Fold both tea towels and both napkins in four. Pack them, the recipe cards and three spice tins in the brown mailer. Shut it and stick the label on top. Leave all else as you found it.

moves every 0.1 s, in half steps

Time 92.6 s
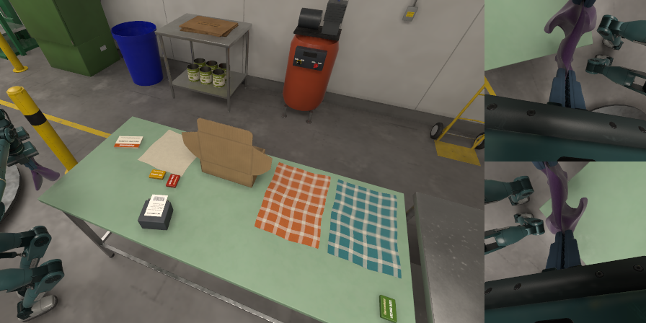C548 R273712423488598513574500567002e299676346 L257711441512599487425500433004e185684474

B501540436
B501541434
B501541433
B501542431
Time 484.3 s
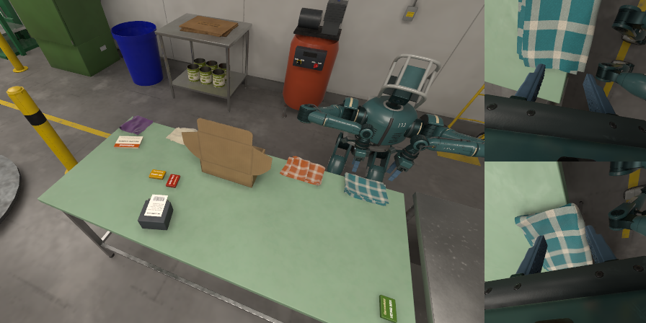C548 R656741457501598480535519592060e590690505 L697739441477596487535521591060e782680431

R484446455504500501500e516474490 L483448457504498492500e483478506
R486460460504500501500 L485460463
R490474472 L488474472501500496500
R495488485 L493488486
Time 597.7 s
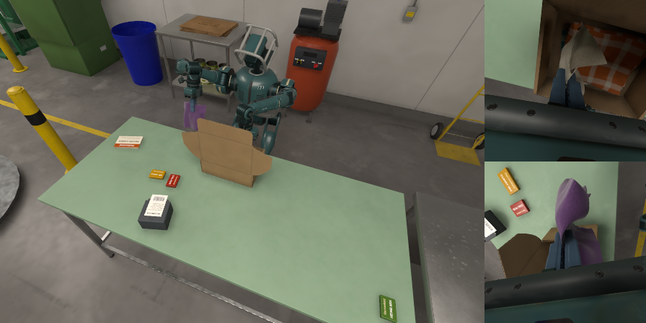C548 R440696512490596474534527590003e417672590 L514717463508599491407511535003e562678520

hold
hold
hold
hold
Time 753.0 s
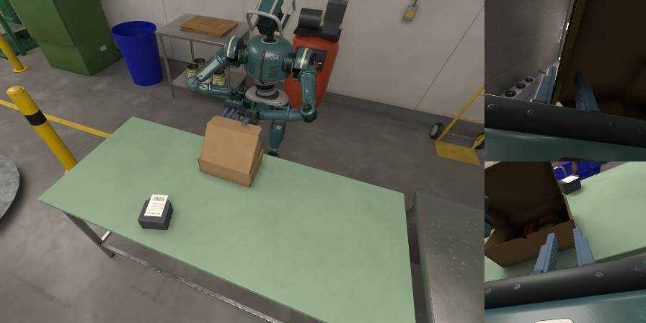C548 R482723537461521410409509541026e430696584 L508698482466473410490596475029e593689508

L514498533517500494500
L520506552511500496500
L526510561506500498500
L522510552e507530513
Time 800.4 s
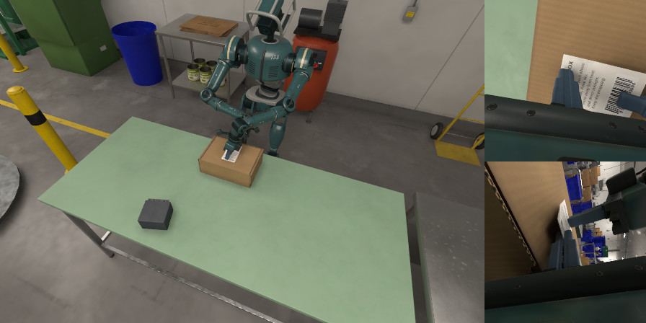C548 R496733482465520408493402481000e453711574 L487736464471595492535519592000e563686514

R499494498500500500513
R499492498
R500494500
R501496502
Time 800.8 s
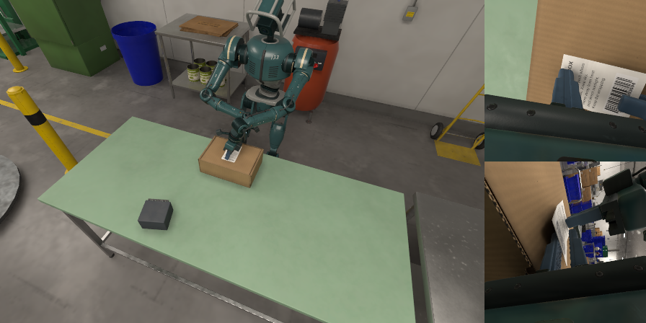C548 R496732482465520408493402481013e453710574 L487736464471595492535519592000e563686514

R502498506
R505498513
R507500519 L500504500
R508500523
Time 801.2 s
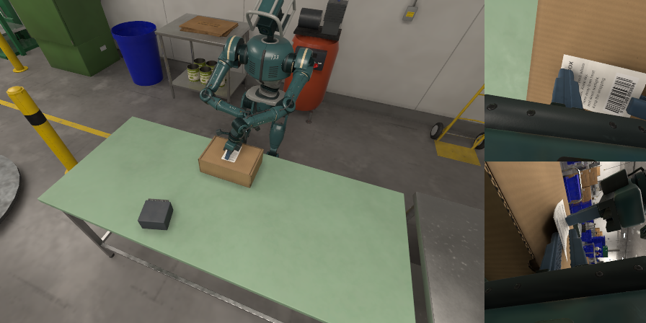C548 R497732485465520408493402481013e452711574 L487736464471595492535519592000e563686514

R509500526
R511496530
R509492533502500499507 L499506498
R508488540
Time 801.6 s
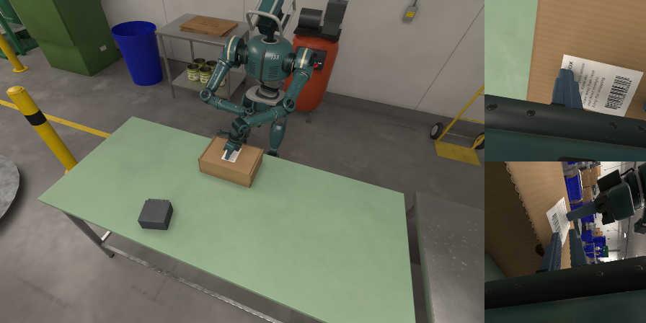C548 R499730492466521409492402480018e452712576 L487736464471595492535519592000e563686514

R503486545504500499516
R501484544e485498512
R499482539504500499500
R498486530
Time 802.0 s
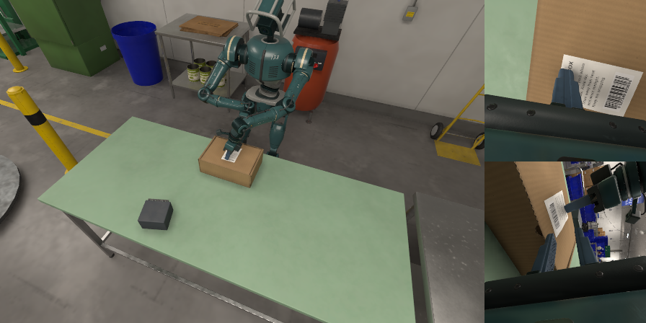C548 R500727501466524409492403478030e449712579 L487736464471595492535519592000e562686514

R497490522
hold
R499498503
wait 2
L500496500500498500528
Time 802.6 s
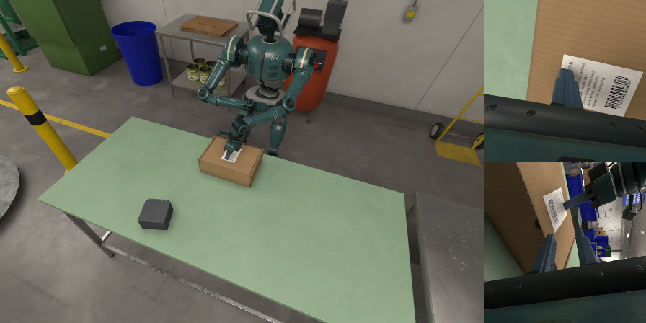C548 R499726503466524409492403478030e448713580 L487736464471595492535519592000e562686514

L501486502502498499500
L501482510505498496500
L504482518506500494500
L510488528508500493500
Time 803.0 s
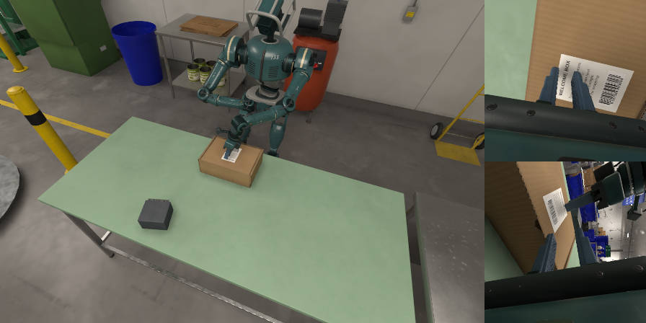C548 R499726503466524409492403478030e448713580 L488733466473596494535515592026e562684514

L515494537508500493500
L516498541508498493500
L513502538507500491500
L513508536509500490500
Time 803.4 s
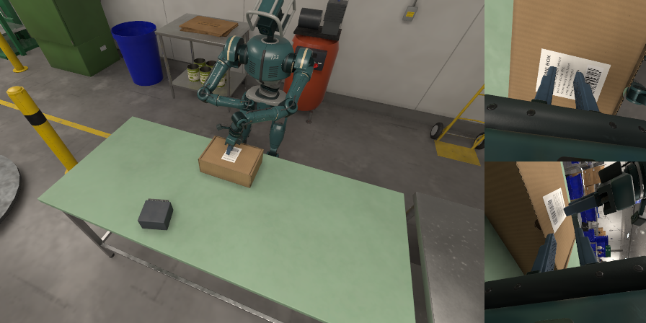C548 R499726503466524409492403478030e448713580 L490732473478598499535509593028e565687513

L512512534507500491500
L509510526506500494500
L506508517
L503506509
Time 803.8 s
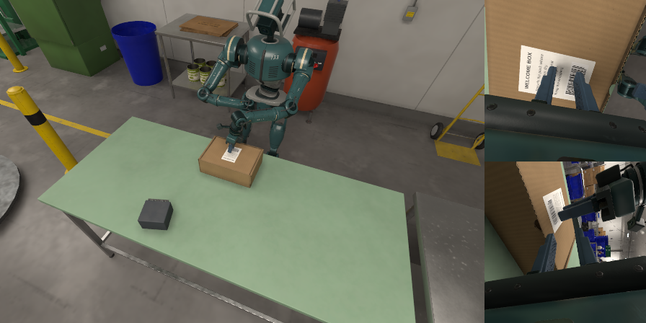C548 R499726503466524409492403478030e448713580 L492734479482598503535503593028e566689514

L501504504502500499500
L500500500
hold
hold
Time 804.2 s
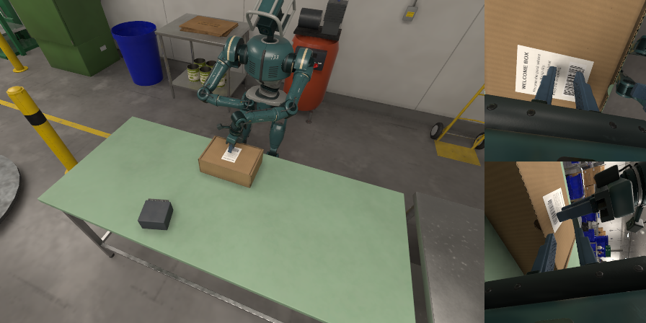C548 R499726503466524409492403478030e448713580 L492735479483598504535502594028e566690514

hold
L500502500
L500504500
L500506500
L500508500
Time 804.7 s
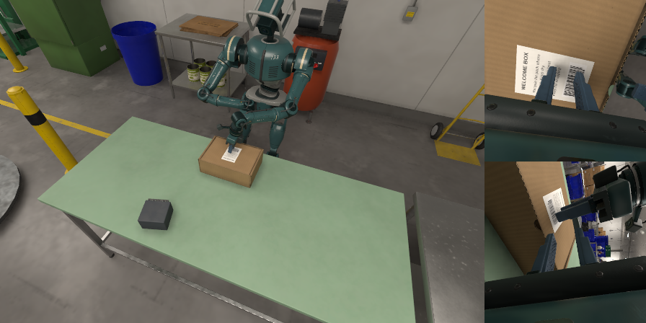C548 R499726503466524409492403478030e448713580 L492735479483598504535502594028e566690514

L500508500
L502506499
L501504497
L501506497
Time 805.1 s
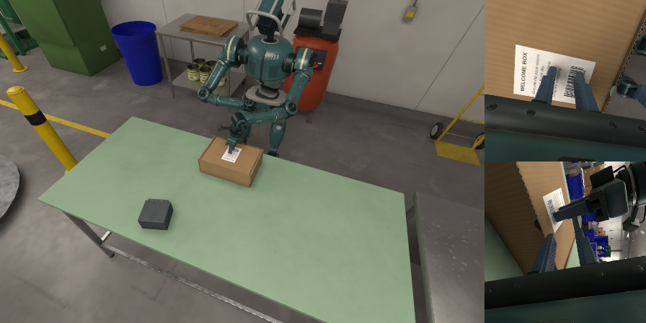C548 R499726503466524409492403478030e448713580 L493737479483598504535502593029e567690514

L500506500
L500506500
L500506500
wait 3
L500506500
hold
L500508500
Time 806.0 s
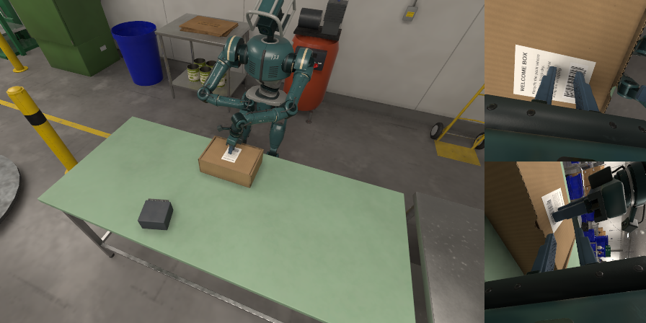C548 R499726503466524409492403478030e448713580 L493737479483598504535503593028e567691514

hold
L500510500
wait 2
R498496501 L500492500499500498500
R498492505500500500530 L502474499497500499532
R497484510502500499500 L509452497492500503500
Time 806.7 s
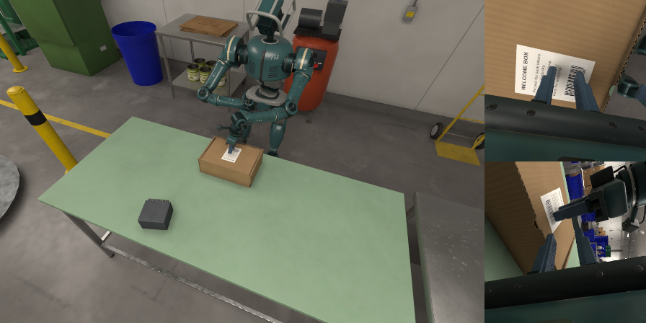C548 R499725503466524409491403478032e447712581 L493735479483599503535503593033e567690514

R496480514 L520442497487500505500
R495476517502500499500 L535440498482500504500
R495476517504500499500 L547444500482500504500
R495476515 L556450502480500505500
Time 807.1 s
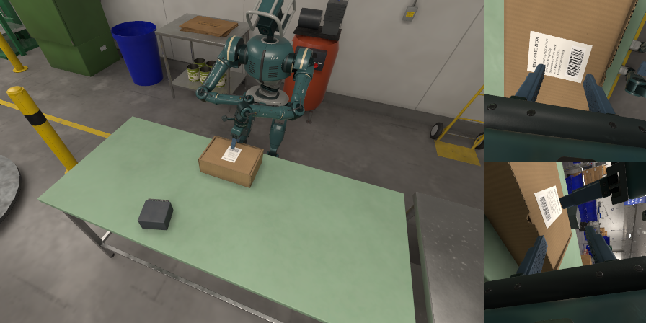C548 R498720506466526409491403476060e446711581 L499723479480598492535515592060e577690510

R495476515504500499500 L561456500480500503500e571498484
R494478513 L561460500479498501500
R493480511 L561464498479496501500
R495482510502500499500 L561466498479496501500
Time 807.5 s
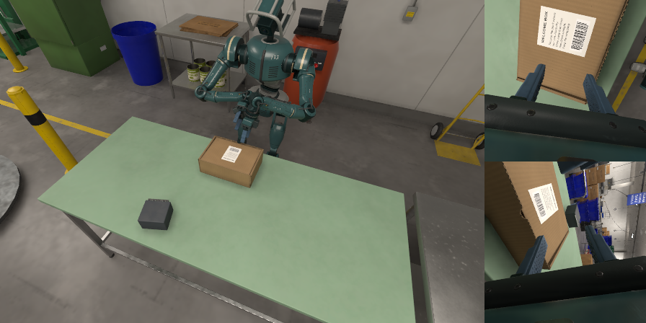C548 R497716509467528410490404474060e444710581 L512714479479595476533530589060e591690508

R495482510 L564468496478496499500
R494480508502500499500 L566470496478496499500
R493482509502500499500 L568472495478496499500
R494484508502500499500 L564476495480498498500
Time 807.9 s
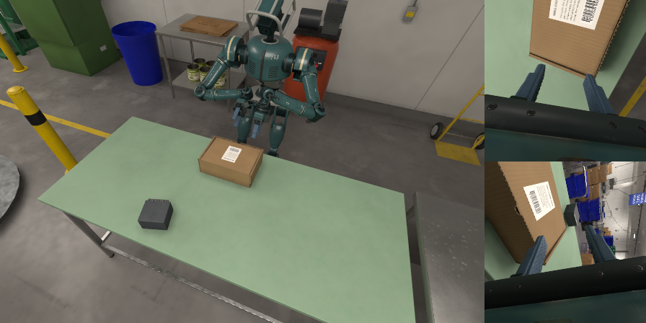C548 R495712511467529410489404473060e443709581 L525708478480590461531544584060e604689508

R496488506e496490495 L557480495482498498500
R497492503502502499500 L545488497485498499500
R496494501 L535492498489498500500
R498496501 L519498500
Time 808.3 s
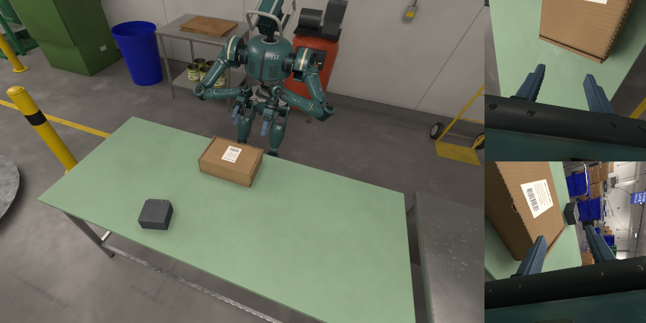C548 R495710512466530411489405472060e442708581 L535704477481585451530553579060e614688510

hold
hold
hold
hold
